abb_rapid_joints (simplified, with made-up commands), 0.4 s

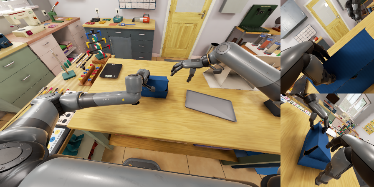R joints 51 70 -39 98 113 -61 -41, 603 -189 183, 6 18 -98, 31 93 19, 88, tips 17 -6 124, 28 99 125, 6 99 125, -17 99 121. L joints 48 48 -66 120 3 -70 79, 588 26 140, 40 -7 -92, -90 15 -40, 47, tips 16 -16 124, 27 -80 125, 6 -79 125, -15 -77 121. Torso joints 713. Base. Head 7 50. Camera 126 9 563, 64 7 -77, 11 -99 0
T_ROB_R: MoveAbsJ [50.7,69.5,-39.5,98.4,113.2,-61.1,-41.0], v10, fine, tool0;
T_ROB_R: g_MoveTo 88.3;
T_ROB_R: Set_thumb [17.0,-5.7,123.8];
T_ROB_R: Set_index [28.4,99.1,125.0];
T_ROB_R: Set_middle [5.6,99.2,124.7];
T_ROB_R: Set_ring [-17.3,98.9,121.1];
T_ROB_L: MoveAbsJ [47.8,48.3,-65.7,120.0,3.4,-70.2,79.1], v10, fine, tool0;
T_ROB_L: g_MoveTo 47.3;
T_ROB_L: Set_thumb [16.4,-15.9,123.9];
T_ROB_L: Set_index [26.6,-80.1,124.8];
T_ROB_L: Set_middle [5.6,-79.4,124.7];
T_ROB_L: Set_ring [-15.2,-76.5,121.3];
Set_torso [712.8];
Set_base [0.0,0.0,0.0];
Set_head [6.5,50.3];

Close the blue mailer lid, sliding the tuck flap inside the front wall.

T_ROB_R: MoveAbsJ [50.8,69.5,-39.5,98.3,113.2,-61.1,-41.1], v10, fine, tool0;
T_ROB_R: Set_thumb [17.2,-5.7,123.8];
T_ROB_R: Set_index [28.4,98.9,125.0];
T_ROB_R: Set_middle [5.6,98.9,124.6];
T_ROB_R: Set_ring [-17.1,98.3,121.1];
T_ROB_L: MoveAbsJ [48.8,48.6,-65.3,120.0,5.5,-70.5,78.4], v20, fine, tool0;
T_ROB_L: g_MoveTo 30.1;
T_ROB_L: Set_thumb [17.4,-21.7,122.9];
T_ROB_L: Set_index [26.5,-74.1,124.8];
T_ROB_L: Set_middle [5.6,-74.1,124.7];
T_ROB_L: Set_ring [-15.2,-75.5,121.3];
